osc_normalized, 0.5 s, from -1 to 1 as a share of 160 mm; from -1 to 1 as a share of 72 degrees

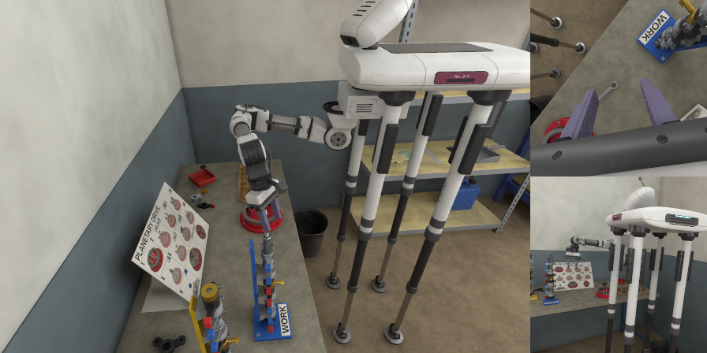R 477 380 278, -23 13 -97, 47 88 0, 53. Base. Camera 434 1014 845, 8 -84 -54, -100 -7 -3

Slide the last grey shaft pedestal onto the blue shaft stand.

[0.455, -0.498, -0.232, -0.023, -0.026, -0.282, 0.04, 0.000, 0.000, 0.000]
